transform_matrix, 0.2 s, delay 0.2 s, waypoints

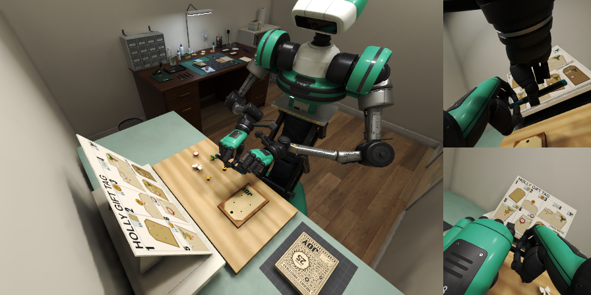R 559 -22 1007, 39 16 -90, 92 -9 39, 0, tips 17 38 106, 18 58 109, 7 45 63, -10 43 56, -22 41 51. L 565 16 1010, 81 -22 -54, -55 -1 -83, 0, tips 16 -38 106, 18 -58 109, 7 -45 63, -10 -43 56, -22 -42 51. Base. Camera 953 272 1543, -56 -48 -67, -65 76 0
right matrix: 0.014 0.919 0.395 0.559 0.983 -0.086 0.164 -0.022 0.184 0.386 -0.904 1.007; gripper: 0.000; thumb: 0.017 0.038 0.106; index: 0.018 0.058 0.109; middle: 0.007 0.045 0.063; ring: -0.010 0.043 0.056; little: -0.022 0.041 0.051
left matrix: -0.175 -0.554 0.814 0.565 -0.976 -0.014 -0.219 0.016 0.133 -0.832 -0.538 1.010; gripper: 0.000; thumb: 0.016 -0.038 0.106; index: 0.018 -0.058 0.109; middle: 0.007 -0.045 0.063; ring: -0.010 -0.043 0.056; little: -0.022 -0.042 0.051
base: 0.000 0.000 0.000

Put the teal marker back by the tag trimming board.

right matrix: 0.002 0.918 0.396 0.556 0.982 -0.078 0.174 -0.021 0.190 0.388 -0.902 1.007; thumb: 0.023 0.065 0.083; index: 0.026 0.029 0.084; ring: -0.010 0.044 0.056; little: -0.021 0.042 0.051
left matrix: -0.182 -0.554 0.812 0.564 -0.974 -0.011 -0.226 0.015 0.134 -0.832 -0.538 1.011; thumb: 0.016 -0.037 0.106; little: -0.021 -0.042 0.051
